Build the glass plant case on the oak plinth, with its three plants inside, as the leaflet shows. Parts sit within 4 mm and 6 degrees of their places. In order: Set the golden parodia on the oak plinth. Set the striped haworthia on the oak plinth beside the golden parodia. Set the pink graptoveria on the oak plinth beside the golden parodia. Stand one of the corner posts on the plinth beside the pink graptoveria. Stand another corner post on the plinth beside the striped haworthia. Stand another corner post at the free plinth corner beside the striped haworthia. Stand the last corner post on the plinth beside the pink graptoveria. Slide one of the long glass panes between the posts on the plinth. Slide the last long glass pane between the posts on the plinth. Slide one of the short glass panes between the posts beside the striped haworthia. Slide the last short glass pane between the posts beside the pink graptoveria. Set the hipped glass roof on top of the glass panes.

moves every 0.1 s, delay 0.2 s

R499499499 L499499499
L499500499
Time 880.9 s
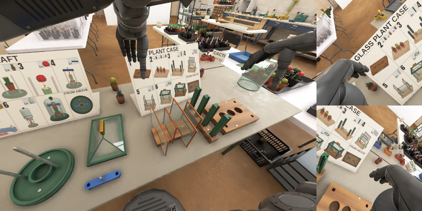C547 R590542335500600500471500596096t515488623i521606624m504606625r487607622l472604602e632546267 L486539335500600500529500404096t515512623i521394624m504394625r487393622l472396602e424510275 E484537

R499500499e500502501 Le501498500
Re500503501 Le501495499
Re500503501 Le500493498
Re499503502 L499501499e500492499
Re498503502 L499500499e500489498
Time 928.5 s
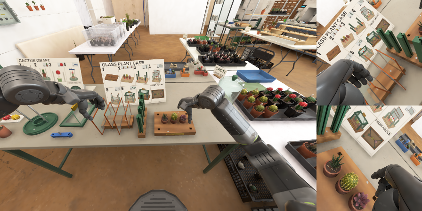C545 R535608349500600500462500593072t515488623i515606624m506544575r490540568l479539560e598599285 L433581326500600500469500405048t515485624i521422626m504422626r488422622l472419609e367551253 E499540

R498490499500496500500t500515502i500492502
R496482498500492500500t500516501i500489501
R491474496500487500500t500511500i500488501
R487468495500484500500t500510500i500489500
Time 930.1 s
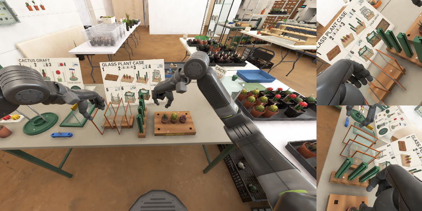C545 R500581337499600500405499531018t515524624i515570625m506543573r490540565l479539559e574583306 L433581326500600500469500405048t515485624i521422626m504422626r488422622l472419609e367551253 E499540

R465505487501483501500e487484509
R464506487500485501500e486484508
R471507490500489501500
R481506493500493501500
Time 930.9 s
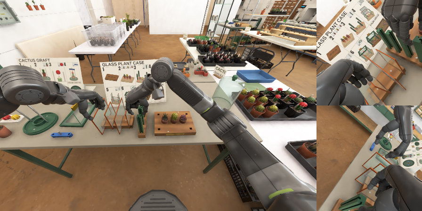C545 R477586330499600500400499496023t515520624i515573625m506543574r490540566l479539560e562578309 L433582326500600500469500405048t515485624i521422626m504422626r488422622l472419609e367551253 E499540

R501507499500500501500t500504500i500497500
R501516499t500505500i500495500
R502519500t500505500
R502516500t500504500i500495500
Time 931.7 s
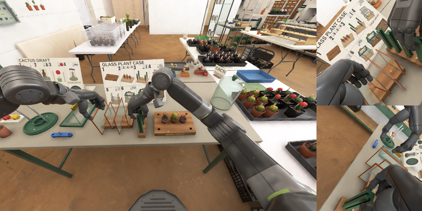C545 R477594330498600500400498496012t515528624i515566625m506543574r490540566l479539560e564583307 L433581326500600500469500405048t515485624i521422626m504422626r488422622l472419609e367551253 E499540

Rt500504500i501495500
Rt500507498i501492498
Rt502524491i504476490m500500497r500500497l500500498
Rt505538481i508463479
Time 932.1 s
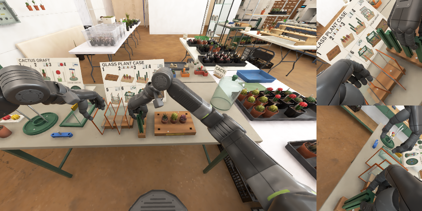C545 R477594330498600500400498496008t515530625i515562626m506543574r490540566l479539560e564583307 L433581326500600500469500405048t515485624i521422626m504422626r488422622l472419609e367551253 E499540

R501498499t506542477i509460475m500500497r500500497l501500497
R501490499t506542477i509459475m500500497r500500497
R502480499m500500497l501501498
R505472501500502500500i509459474m500500497r500500497l500500498
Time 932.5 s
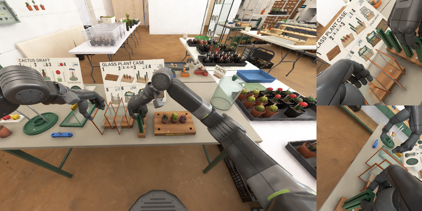C545 R477594330498600500400498496004t515533624i516560625m507544571r490540563l479539557e564582307 L433581326500600500469500405048t515485624i521422626m504422626r488422622l472419609e367551253 E499540

R509469503500506500500m500500497r500500497l500500498
R515468506500512500500
R521469508500516500500i509458474m500500497r500501497l500501498e518477504
R524468509500518500500e524472504
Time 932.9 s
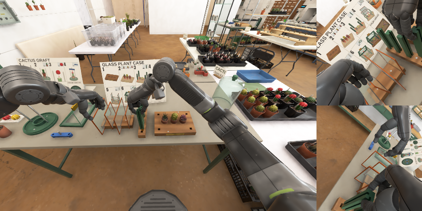C545 R479582331498600500400498502004t515534624i516561625m507544567r491540560l479540554e565576310 L433581326500600500469500405048t515485624i521422626m504422626r488422622l472419609e367551253 E499540

R524469510500518500500t506540478m500500497l500501498e521474502
R524471510500518500500m500501498r499501499
R524473510500517500500
R526477511500518500500
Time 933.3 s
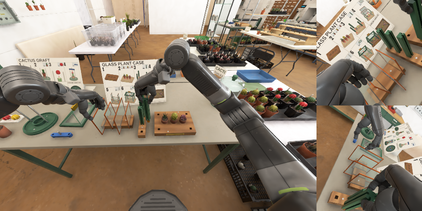C545 R489569336498600500404498528004t515534624i516561625m507544564r491541557l479541552e574565311 L433582326500600500469500405048t515485624i521422626m504422626r488422622l472419609e367551253 E499540

R527480512500518500500m500501499r500501499l500501499
R530484512500518500500
R532487514501518500500
R534492515500518500500
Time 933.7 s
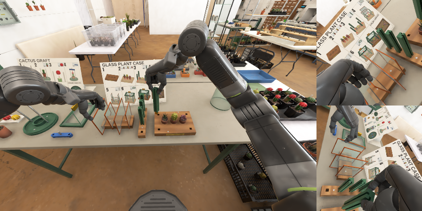C545 R500560341498600501415498553005t515534624i516561625m507545563r490542556l478541551e581560310 L433582326500600500469500405048t515485624i521422626m504422626r488422622l472419609e367551253 E499540

R535497515500517500500
R535501515500518499500
R534505514500518499500
R532510514500518500500
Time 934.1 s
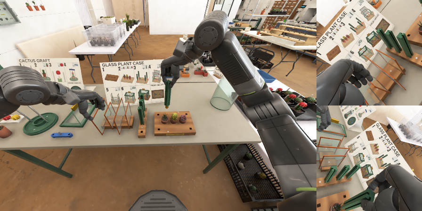C545 R514558349498600501432498574005t515534624i516561625m507546563r490542556l478542551e589559307 L433582326500600500469500405048t515485624i521422626m504422626r488422622l472419609e367551253 E499540

R531514513500518500500
R529517512500518500500
R527520512501518500500
R525523511501518499500
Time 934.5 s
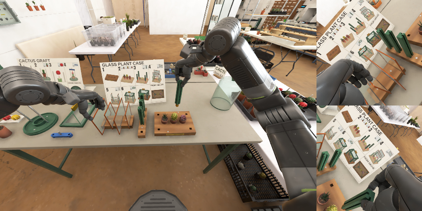C545 R528563355499600501455498589005t515534624i516561625m507546563r490542556l478542551e596562303 L433582326500600500469500405048t515485624i521422626m504422626r488422622l472419609e367551253 E499540

R525526511500518499500
R524526511500517500500
R523526509500516500500
R516524506500512500500
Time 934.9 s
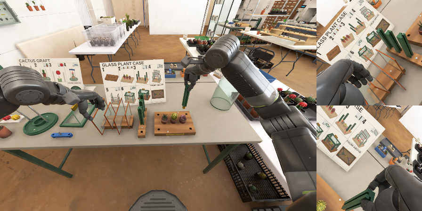C545 R538575361500600501481498598005t515534624i516561625m507546563r490542556l478542551e601568299 L433582326500600500469500405048t515485624i521422626m504422626r488422622l472419609e367551253 E499540

R509521503500507500500
R504515501
R501510499
R500505499
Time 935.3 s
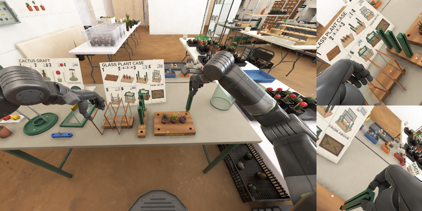C545 R544586364500600501496499600005t515534624i516561625m507546563r490542556l478542551e603572296 L433582326500600500469500405048t515485624i521422626m504422626r488422622l472419609e367551253 E499540

hold
hold
hold
R501499497502499500500
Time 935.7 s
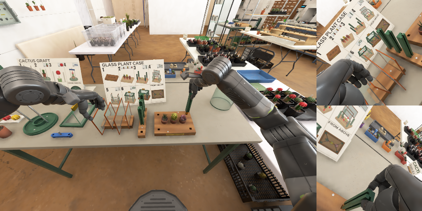C545 R544587364500600501496499600005t515534624i516561625m507546563r490542556l478542551e603573296 L433582326500600500469500405048t515485624i521422626m504422626r488422622l472419609e367551253 E499540

R501501496503499500500
R501502497
R501503498
R500504499501500500500
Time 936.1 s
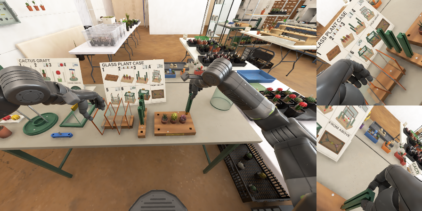C545 R544588363500600504495496600005t515534624i516561625m507546563r490542556l478542551e604574295 L433582326500600500469500405048t515485624i521422626m504422626r488422622l472419609e367551253 E499540

R500504499e503500498
R501502499
hold
hold
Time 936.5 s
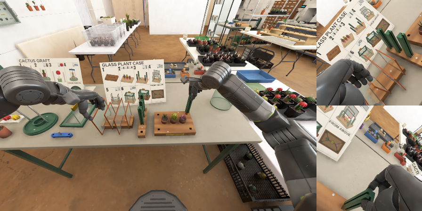C545 R544590363500600505495495600005t515534624i516561625m507546563r490542556l478542551e605574294 L433582326500600500469500405048t515485624i521422626m504422626r488422622l472419609e367551253 E499540

R500503499
R500508499
R501509499
R501506499
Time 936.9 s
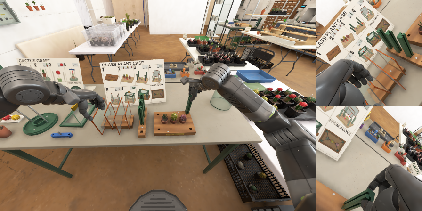C545 R544592363500600505495495600005t515534624i516561625m507546563r490542556l478542551e605575294 L433582326500600500469500405048t515485624i521422626m504422626r488422622l472419609e367551253 E499540

hold
hold
hold
R500500499t503522492i504476490
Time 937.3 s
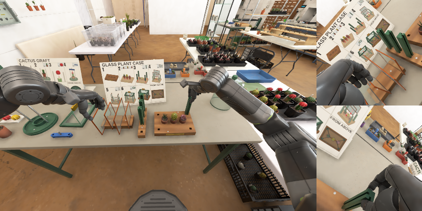C545 R544594363500600505495495600005t515534624i516561625m507546563r490542556l478542551e605576293 L433582326500600500469500405048t515485624i521422626m504422626r488422622l472419609e367551253 E499540

Rt501500500i500499500
R501500498t500499500i499501500
Rt499499500i498502500
R501500499t500499499i499501499
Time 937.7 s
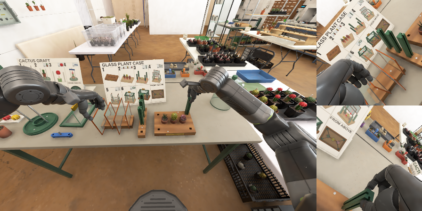C545 R544594363500600505495495600008t516532624i516563626m507546563r490542556l478542551e605576293 L433582326500600500469500405048t515485624i521422626m504422626r488422622l472419609e367551253 E499540

R501497500t500498499i499502499
R501489499t500491500i499508499m500499504r500500503l500499503
R498480499t499489501i499511500m500498507r500499504
R487479500t500492501i500507500m500498507r500497504l501498506
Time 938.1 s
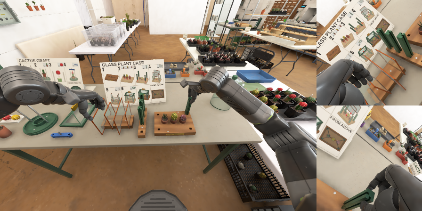C545 R544593363500600505495495600013t515528623i515567625m507545563r490542557l478542552e605576293 L433582326500600500469500405048t515485624i521422626m504422626r488422622l472419609e367551253 E499540

R474482503m499499507r500499505l500499503
R460489505499500500500t500499500l500500503
R451495506r500500504l500500502
R446499506m500501502r500500502e458494523
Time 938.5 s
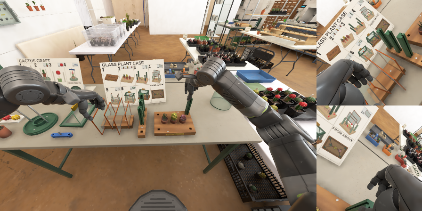C545 R534586364499600504495496600023t515520624i515574625m506543573r490541563l478540557e596573301 L433582326500600500469500405048t515485624i521422626m504422626r488422622l472419609e367551253 E499540

R447499506500501500500r500500502
R448498506m500500501l501500501
R448498505r500500501
R448498505500501500500
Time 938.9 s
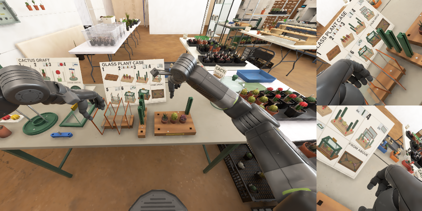C545 R510585367500600503496497600024t515520624i515574625m506544574r490540565l478540558e577570309 L433581326500600500469500405048t515485624i521422626m504422626r488422622l472419609e367551253 E499540

R447498506l500499501
R449499506e452487505
R453499505e456486502
R464498504500500501500e466485500
